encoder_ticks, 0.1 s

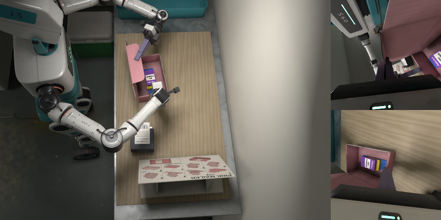R joints 92 46 -99 85 -66 67 33, 522 -164 99, 0 43 -90, 0 -90 -43, 0. L joints 90 15 -111 46 4 98 154, 454 -20 252, -63 -76 -15, 24 0 -97, 2. Torso joints 401. Base. Camera 381 -797 1616, 11 33 -94, 98 -20 4
3097,2566,919,3017,1292,2811,2429,0,3077,2217,790,2573,2089,3159,3797,2,401,0,0,2048

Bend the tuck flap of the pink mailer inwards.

3089,2560,913,3010,1285,2807,2427,0,3029,2187,794,2506,2128,3206,3859,0,400,0,0,2048
